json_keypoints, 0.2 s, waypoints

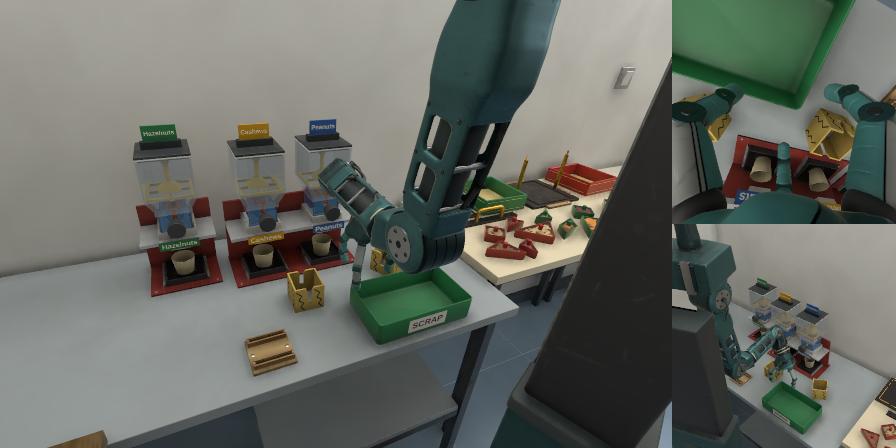R 332 -154 102, -1 0 -100, 54 84 0, 104, tips 0 -60 153, 52 30 153, -52 30 153. Base. Camera -94 402 611, 59 -64 -49, -71 -70 4
{"arm": {"points": [332.9, -154.6, 221.9, 298.5, -206.3, 102.0, 365.4, -102.5, 101.7], "thumb": [0.0, -60.4, 152.7], "index": [51.9, 30.0, 152.9], "middle": [-51.9, 30.0, 152.6]}, "base": [0.0, 0.0, 0.000]}

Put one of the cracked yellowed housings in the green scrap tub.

{"arm": {"points": [372.2, -112.9, 218.1, 341.6, -166.6, 97.9, 403.0, -58.6, 98.2], "thumb": [0.0, -60.6, 152.7], "index": [52.5, 29.7, 152.9], "middle": [-52.0, 30.5, 152.6]}, "base": [0.1, 0.0, 0.000]}
